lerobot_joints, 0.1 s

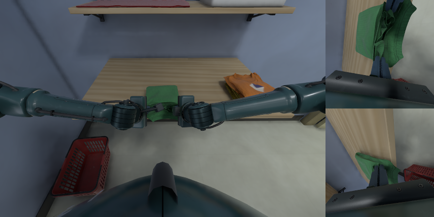R joints 90 34 -111 121 -156 67 13, 501 -66 807, 75 18 -63, -64 -1 -77, 2. L joints 87 36 -108 122 24 -68 12, 497 68 807, 75 -19 -64, -65 0 -76, 4. Torso joints 269. Base. Head 0 45. Camera 111 0 1199, 71 0 -71, 0 -100 0
{"right_j1.pos": 89.6, "right_j2.pos": 34.2, "right_j3.pos": -110.9, "right_j4.pos": 120.6, "right_j5.pos": -155.7, "right_j6.pos": 67.1, "right_j7.pos": 13.1, "right_grip.pos": 2, "left_j1.pos": 87.3, "left_j2.pos": 35.5, "left_j3.pos": -108.4, "left_j4.pos": 121.6, "left_j5.pos": 24.0, "left_j6.pos": -68.0, "left_j7.pos": 11.6, "left_grip.pos": 3, "t1.pos": 268.6, "forward.pos": 0.0, "left.pos": 0.0, "turn_left.pos": 0.0, "pan.pos": 0.0, "tilt.pos": 45.0}

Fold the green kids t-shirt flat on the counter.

{"right_j1.pos": 89.2, "right_j2.pos": 34.2, "right_j3.pos": -111.0, "right_j4.pos": 120.9, "right_j5.pos": -156.3, "right_j6.pos": 67.4, "right_j7.pos": 13.5, "right_grip.pos": 3, "left_j1.pos": 86.9, "left_j2.pos": 35.5, "left_j3.pos": -108.5, "left_j4.pos": 121.9, "left_j5.pos": 23.5, "left_j6.pos": -68.3, "left_j7.pos": 11.9, "left_grip.pos": 5, "t1.pos": 268.5, "forward.pos": 0.0, "left.pos": 0.0, "turn_left.pos": 0.0, "pan.pos": 0.0, "tilt.pos": 45.0}
